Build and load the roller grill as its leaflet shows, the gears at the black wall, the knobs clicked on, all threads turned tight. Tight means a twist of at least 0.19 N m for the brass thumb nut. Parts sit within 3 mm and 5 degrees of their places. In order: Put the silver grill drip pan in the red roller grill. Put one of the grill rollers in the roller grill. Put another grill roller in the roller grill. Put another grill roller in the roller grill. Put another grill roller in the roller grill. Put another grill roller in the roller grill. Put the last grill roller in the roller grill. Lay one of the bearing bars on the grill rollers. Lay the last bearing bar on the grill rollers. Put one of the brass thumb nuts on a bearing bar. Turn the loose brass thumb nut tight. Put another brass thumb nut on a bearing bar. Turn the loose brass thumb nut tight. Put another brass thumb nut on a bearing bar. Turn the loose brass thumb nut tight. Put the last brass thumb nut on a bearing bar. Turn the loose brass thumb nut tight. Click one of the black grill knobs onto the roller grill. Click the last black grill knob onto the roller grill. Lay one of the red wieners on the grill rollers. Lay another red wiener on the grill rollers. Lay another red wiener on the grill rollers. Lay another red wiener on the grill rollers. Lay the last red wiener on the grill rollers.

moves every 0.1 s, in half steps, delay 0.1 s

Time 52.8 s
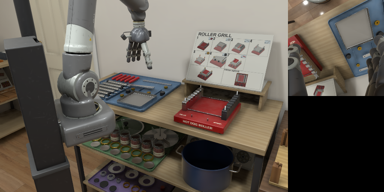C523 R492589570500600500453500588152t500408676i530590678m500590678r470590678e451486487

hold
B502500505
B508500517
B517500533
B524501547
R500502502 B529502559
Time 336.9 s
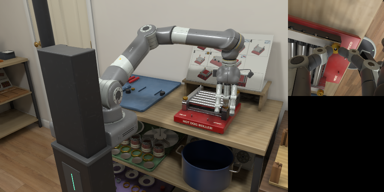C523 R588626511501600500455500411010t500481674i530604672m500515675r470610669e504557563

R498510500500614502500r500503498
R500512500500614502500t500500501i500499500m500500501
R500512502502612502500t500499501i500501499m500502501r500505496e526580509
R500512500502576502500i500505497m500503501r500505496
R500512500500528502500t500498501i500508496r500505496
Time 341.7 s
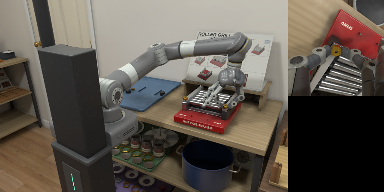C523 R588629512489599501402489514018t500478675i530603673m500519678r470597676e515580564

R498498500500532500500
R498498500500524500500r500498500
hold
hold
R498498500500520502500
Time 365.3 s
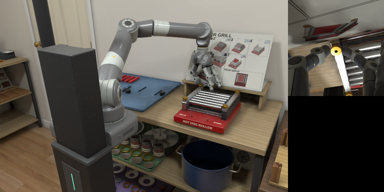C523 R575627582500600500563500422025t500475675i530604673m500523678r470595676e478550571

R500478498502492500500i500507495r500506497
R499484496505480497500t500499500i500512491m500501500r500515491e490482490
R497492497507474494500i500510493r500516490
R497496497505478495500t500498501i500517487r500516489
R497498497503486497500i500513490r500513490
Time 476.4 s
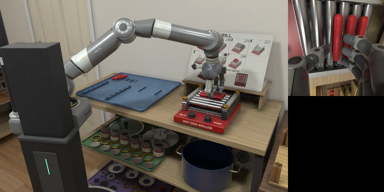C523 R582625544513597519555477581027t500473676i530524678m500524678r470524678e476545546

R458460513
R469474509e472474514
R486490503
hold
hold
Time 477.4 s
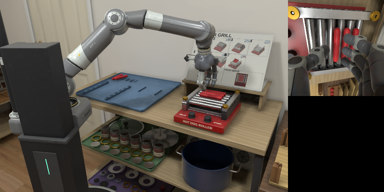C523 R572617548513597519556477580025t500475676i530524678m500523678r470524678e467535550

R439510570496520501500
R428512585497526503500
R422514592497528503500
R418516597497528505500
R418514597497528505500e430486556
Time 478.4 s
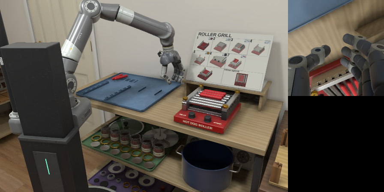C523 R534624594514599507587484546023t500476676i530523678m500522678r470523678e432524576

R420518597499528504500e441518549
R420516595499528504500
R418514595499528506500
R420516595499528506500
R420518597499528504500
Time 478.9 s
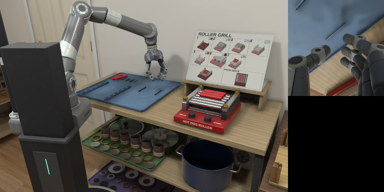C523 R511629624511599502598489518023t500476676i530523678m500522678r470523678e413529591

R420516597499528504500
R420514595501528504500
R422516594501528506500e457540540
R420516595501528506500
R420518595501528504500
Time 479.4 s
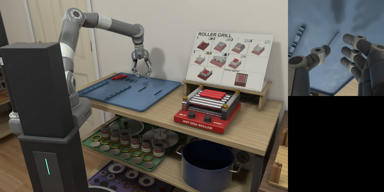C523 R491633648508600499599492493023t500476676i530523678m500522678r470523678e403537600

R420516595501528504500
R420516595503528505500
R420516595503528505500
R422516592503528503500
R422516592503528503500
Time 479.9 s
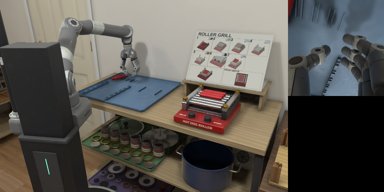C523 R469637675504600498594496466023t500476676i530523678m500522678r470523678e396550610

R429514587503526505500
R440512574503522505500e501550522
R456510552503516503500
R471506535502510502500
R487500517
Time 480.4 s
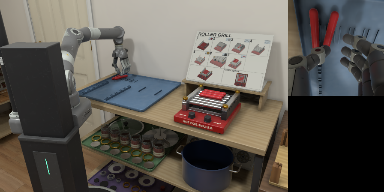C523 R451641697500600499584499446023t500476676i530523678m500522678r470523678e395564617

hold
hold
hold
hold
R502520500
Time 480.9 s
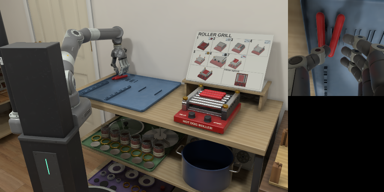C523 R450641699500600499583500445023t500476676i530523678m500522678r470523678e395565617

R502538500502500500500
R502540500
R502528498
R503522497
R504518499
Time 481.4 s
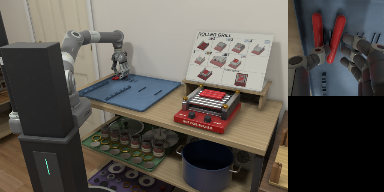C523 R450648699500600500583500445023t500476676i530523678m500522678r470523678e394567618

R502510500
hold
Rm500502501
Rt500499500m500503501
Rt500504500i500498501m500498501r500496500
Rt500505500i500497501m500496501r500495500
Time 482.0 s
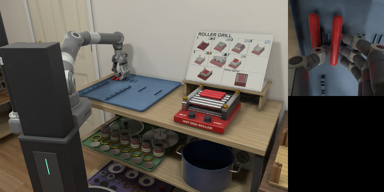C523 R451650698500600501583500445021t500476676i530521677m500520678r470523678e394568618

Ri500496501r500495500
Rt500501500i500496500m500501500r500495500
Ri500495500m500501500r500495500
Rt500502500i500499500m500499500r500499500
Rt500505498i500499499m500497499r500499499
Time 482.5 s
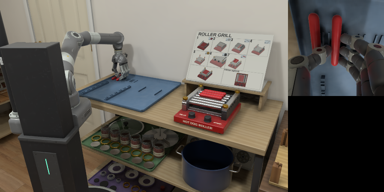C523 R451650698500600500583500445016t500478676i530517678m500518678r470517678e394568618

Rt500509497i500498499m500496499r500498499
Rt500510497i500497499m500496499
Rt500509497i500496499r500496499
Rr500496498
hold
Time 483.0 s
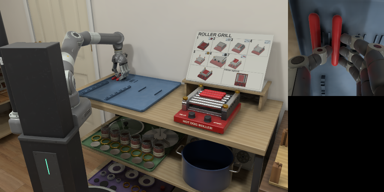C523 R450651699500600501583500445014t500480676i530517678m500517678r470517678e394568618

hold
R505486495500498500500
R512470487498496500500
R531462463498490498500
R554466435500482498500
R568470416499476496500e499444476
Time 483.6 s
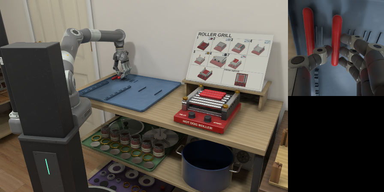C523 R455645693501600500586499450014t500480676i530517678m500517678r470517678e394564617

R577474408497474497500e505448474
R578478406497474497500
R582478403497472497500
R579478401497472495500
R580480403497474495500
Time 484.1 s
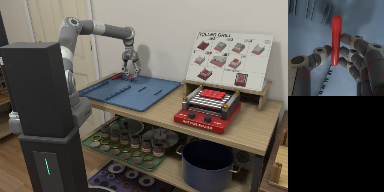C523 R476638666504600500596496473014t500480676i530517678m500517678r470517678e397548609

R580482403497474495500
R582482403499472496500
R580484403499472496500e538464467
R580484403499474496500e540470467
R580484405499474494500e543470464
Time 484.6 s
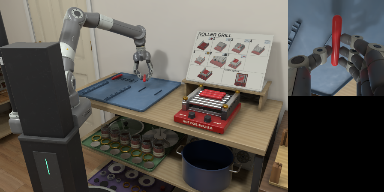C523 R498634639508600501600492500014t500480676i530517678m500517678r470517678e406535599

R580482403499472494500e547470461
R580482403499472496500e551472461
R580484403501474496500e554476458
R580484403501474496500e554480456
R579484401501474496500e556484457
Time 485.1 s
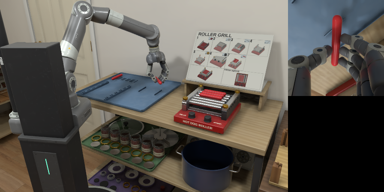C523 R519629612511599504596488525014t500480676i530517678m500517678r470517678e420527587

R580482403501472496500
R582484403501472496500
R582484403503474495500
R579486401503474495500
R580486403503472495500
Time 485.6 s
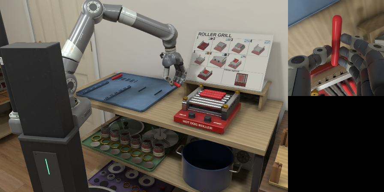C523 R543624582514599509584484551014t500480676i530517678m500517678r470517678e440525571

R580486403501472496500
R578488406501474496500
R576490406503474495500e570528452
R576492406503474497500e571534450
R575496408503476497500e572538444
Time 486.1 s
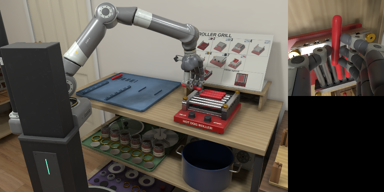C523 R562622558513598514569481569014t500480676i530517678m500517678r470517678e455529560

R570502416503478495500
R560508426503480497500
R543514450503486497500
R524518470502492498500
R510512490502496498500
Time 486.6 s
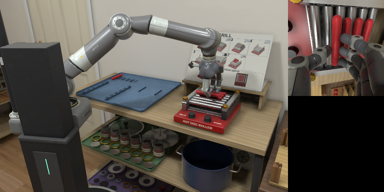C523 R577624539512597519555478580014t500480676i530517678m500517678r470517678e473541545

hold
hold
Rt500507498i500495498m500495499r500497499
hold
hold
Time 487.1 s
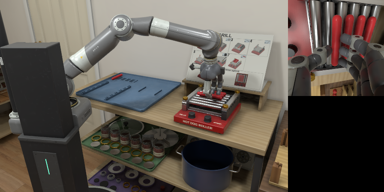C523 R578625538512597520554477581014t500480676i530517678m500517678r470517678e474542544

R498506498
R496514499
R496518499
R498516498
R498510498
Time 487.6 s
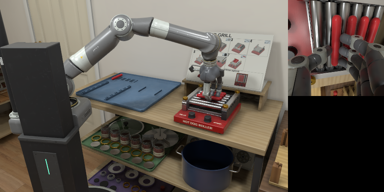C523 R577628538512597520554477581014t500479676i530516678m500517678r470517678e474542544

hold
hold
hold
Rt500506498i500497499m500497499
Rt500502500i500499500m500499500r500499500
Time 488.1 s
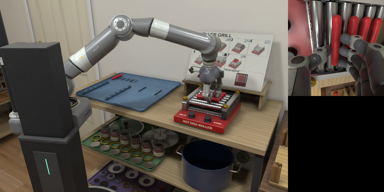C523 R577629538512597520554477581014t500480676i530516678m500517678r470517678e474542544

R500498500t500499500i500501500m500501500r500501500
Rt500498500i500502500m500502500r500502500
Rt500497500i500504500m500504500r500504500
Rt500496500i500505500m500505500r500505500
Rt500496500i500505500m500506500r500505500
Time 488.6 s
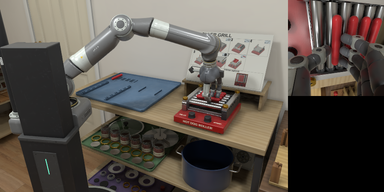C523 R577629538512597520554477581019t500477677i530519678m500520679r470520678e474542544

Rt500497499i500504500
hold
hold
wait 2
R500496500
R500484500
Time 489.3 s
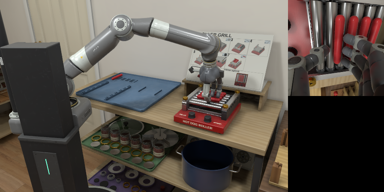C523 R577629538512597520554477581028t500473676i530524678m500525679r470524678e474542544

R496468501
R478454505
R462450512
R460460513
R469476509
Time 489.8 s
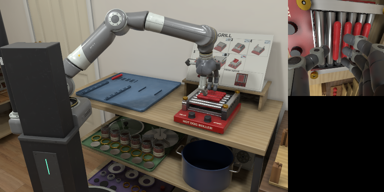C523 R572618540513597520554476581028t500473676i530524678m500525679r470524678e469536545

R485490505
R495496503
hold
hold
R488502513498504500500m500498499
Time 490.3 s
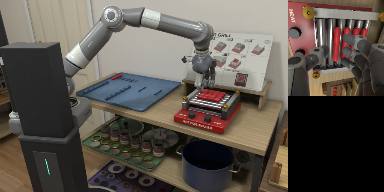C523 R569616540512597520554477581028t500473676i530524678m500525679r470524678e465532546

R476504530498510500500t500504499i500498500m500496499r500498500
R456506554498514502500t500502500m500498499e460478541
R444510571498520502500t500506498i500497499m500497499r500497499
R430514586497524503500t500500501i500499500m500500501r500499500
R424512594497526503500m500501500
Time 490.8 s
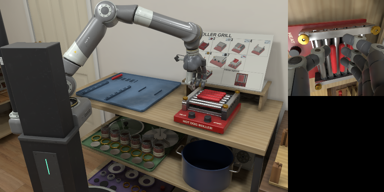C523 R559618554514598517565478573022t500477675i530522678m500522677r470522677e456527554

R420512597497526503500
R422514596495526503500r500501500
R422514596497526505500
R422514596497526505500
R422514596497526505500e438500546
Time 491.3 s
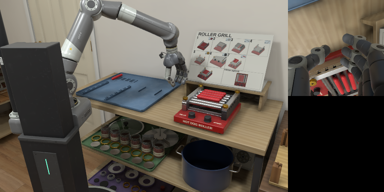C523 R538622581515598511582482555024t500475676i530522678m500523678r470522678e437520566

R423514598497526505500e441504547
R423516598497526505500e444508545
R422516596499526504500e446510542
R422516594499526504500
R422514596499526504500
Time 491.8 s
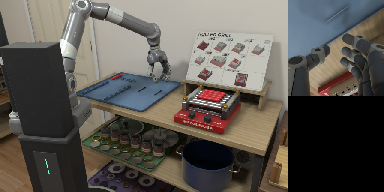C523 R517626608513599505594486533024t500475676i530522678m500523678r470523678e421521579

R424514596499526504500
R422516596499526504500
R422514596499526504500
R422514596499526506500
R424514596501526506500e458540544
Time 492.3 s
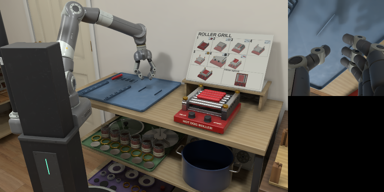C523 R496630635510599500599490508024t500475676i530522678m500523678r470523678e407527590

R424516596501526504500
R422516596501526504500
R422516596501526504500
R424514596501526506500
R424514596503526505500
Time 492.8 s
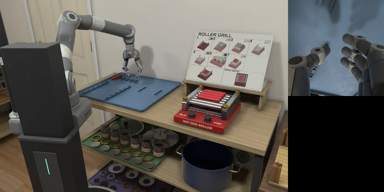C523 R475634662506600498598493482024t500475676i530522678m500523678r470523678e397539602

R424516594503526503500
R424516594503526503500
R424514596503526503500
R424514594503526505500
R430514586503524505500
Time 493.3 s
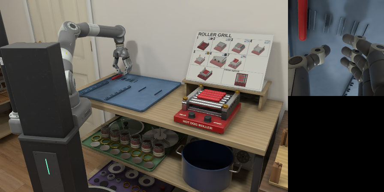C523 R454638688503600498591497458024t500475676i530522678m500523678r470523678e392554612

R442512574503520503500
R460508553502514502500
R475504534502508502500
R489500517502504502500
hold
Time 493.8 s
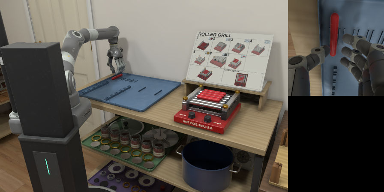C523 R442641704500600499583499445024t500475676i530522678m500523678r470523678e395567618

R502500500502500502500
hold
hold
R500510500
R500522500
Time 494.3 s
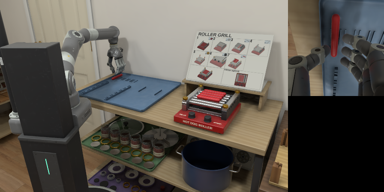C523 R442641704500600500583500445024t500475676i530522678m500523678r470523678e396567618

R500532500e489516504
R500536500
R500534500
R500524500
R500512500
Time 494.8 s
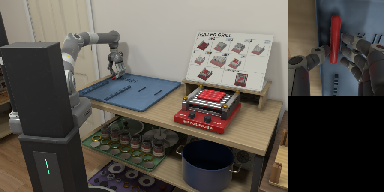C523 R442650704500600500583500445024t500475676i530522678m500523678r470523678e394570619

hold
Rm500500501
Ri500501500
Rt500505500i500497501m500498501r500497501
Rt500506499i500496500m500496500r500496500
Ri500496500m500496500r500495500
Rt500506500i500495500m500495500r500494500
